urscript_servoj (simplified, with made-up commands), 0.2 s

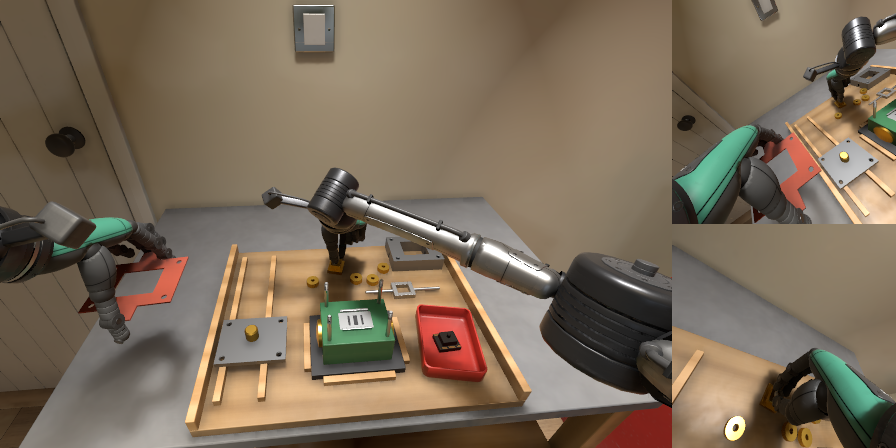R joints 80 17 -76 69 36 -78 70, 659 -57 54, 0 0 -100, 96 -29 0, 4, tips 16 36 124, 24 55 126, 6 55 125, -10 42 58, -22 41 53. L joints 59 78 -45 133 64 -62 52, 466 201 178, 9 -20 -98, -99 12 -11, 96, tips 16 16 121, 21 -100 126, 5 -114 123, -12 -113 119, -28 -100 105. Torso joints 235. Base. Camera 152 -8 483, 82 -8 -57, -9 -100 1
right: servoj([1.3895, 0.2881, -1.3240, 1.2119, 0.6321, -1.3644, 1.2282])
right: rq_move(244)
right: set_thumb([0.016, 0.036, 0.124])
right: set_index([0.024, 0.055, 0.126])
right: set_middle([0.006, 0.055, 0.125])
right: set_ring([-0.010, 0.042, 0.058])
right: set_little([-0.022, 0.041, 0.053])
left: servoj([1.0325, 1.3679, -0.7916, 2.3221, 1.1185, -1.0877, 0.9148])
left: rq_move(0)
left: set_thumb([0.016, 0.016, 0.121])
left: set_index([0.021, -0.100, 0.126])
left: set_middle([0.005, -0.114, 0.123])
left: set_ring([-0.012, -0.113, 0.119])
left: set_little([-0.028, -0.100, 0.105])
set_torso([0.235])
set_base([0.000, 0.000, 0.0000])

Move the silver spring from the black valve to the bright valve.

right: servoj([1.3823, 0.2883, -1.3264, 1.2123, 0.6266, -1.3593, 1.2325])
right: rq_move(255)
right: set_thumb([0.017, 0.042, 0.122])
right: set_index([0.023, 0.050, 0.124])
right: set_middle([0.006, 0.052, 0.123])
right: set_ring([-0.011, 0.042, 0.058])
right: set_little([-0.021, 0.041, 0.053])
left: rq_move(8)
left: set_thumb([0.013, 0.007, 0.123])
left: set_index([0.021, -0.096, 0.127])
left: set_middle([0.006, -0.104, 0.125])
left: set_ring([-0.012, -0.104, 0.121])
set_base([0.000, 0.000, -0.0001])
